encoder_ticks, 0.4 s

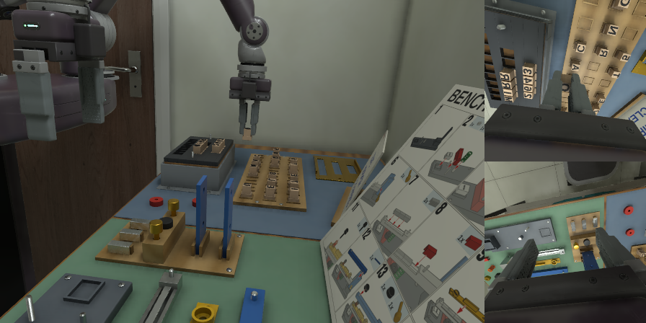R joints 10 -11 23 132 0 35 -10, 280 -226 199, 0 0 -100, -1 100 0, 94. L joints 4 27 21 98 3 34 -95, 453 209 113, -1 -3 -100, 100 2 -1, 16. Torso joints 701. Base. Camera 551 -617 292, -12 95 -30, 99 15 5
2157,1928,2313,3554,2048,2446,1934,94,2093,2359,2291,3158,2082,2438,961,16,701,0,0,2048

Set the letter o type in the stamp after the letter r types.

2156,1929,2313,3553,2048,2446,1934,94,2119,2213,2357,3344,2137,2364,879,0,701,0,0,2048
